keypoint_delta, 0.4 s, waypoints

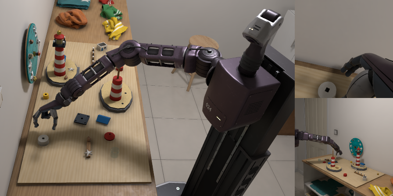R -258 951 869, -3 87 -50, -100 1 8, 56, tips 13 5 105, 20 74 106, 5 74 105, -8 34 56, -17 33 50. Base. Camera 1032, 11 64 76, 99 -17 0

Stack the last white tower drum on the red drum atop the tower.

R500511502505502501496501500t500500500i500500500m500500500r500499500l500500500 B500500500
